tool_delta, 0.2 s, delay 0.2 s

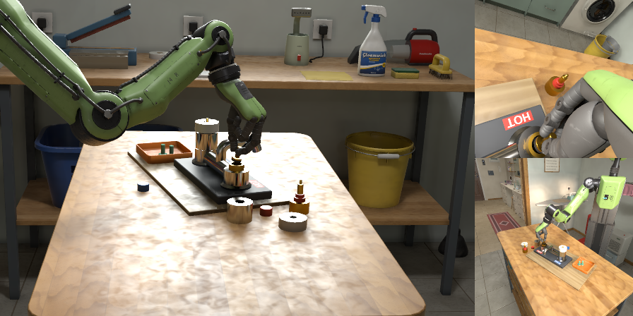R 19 435 1541, -19 98 9, 86 21 -46, 0, tips 15 38 124, 24 53 125, 6 53 125, -10 42 56. Base. Camera 547, 1 28 96, 100 -4 0

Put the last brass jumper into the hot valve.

R498501503501500503500t501508497i498495498m500496498r500500500 B500500500
